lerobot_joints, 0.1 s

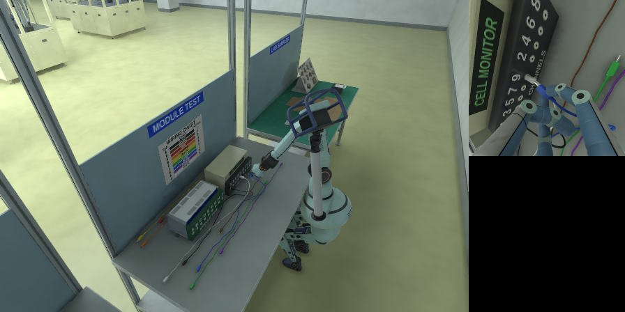R joints -41 -4 134 -69 37 -73, 364 164 98, 56 -13 -82, -80 17 -57, 18, tips 0 28 100, 12 0 144, -10 -1 144. Torso joints 130. Base. Camera -255 1433 1350, 41 -68 -61, -86 -50 -1
{"j1.pos": -40.8, "j2.pos": -3.6, "j3.pos": 134.4, "j4.pos": -68.5, "j5.pos": 37.4, "j6.pos": -73.0, "grip.pos": 12, "thumb_x.pos": 0.0, "thumb_y.pos": 28.2, "thumb_z.pos": 100.3, "index_x.pos": 11.9, "index_y.pos": 0.4, "index_z.pos": 144.4, "middle_x.pos": -10.2, "middle_y.pos": -0.6, "middle_z.pos": 143.8, "t1.pos": 129.7, "forward.pos": 0.0, "left.pos": 0.0, "turn_left.pos": 0.0}

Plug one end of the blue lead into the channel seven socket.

{"j1.pos": -39.1, "j2.pos": -3.1, "j3.pos": 134.4, "j4.pos": -72.0, "j5.pos": 30.5, "j6.pos": -78.3, "grip.pos": 2, "thumb_x.pos": 0.0, "thumb_y.pos": 28.1, "thumb_z.pos": 100.3, "index_x.pos": -7.1, "index_y.pos": -3.2, "index_z.pos": 134.2, "middle_x.pos": 8.4, "middle_y.pos": -3.1, "middle_z.pos": 133.5, "t1.pos": 129.6, "forward.pos": 0.0, "left.pos": 0.0, "turn_left.pos": 0.0}
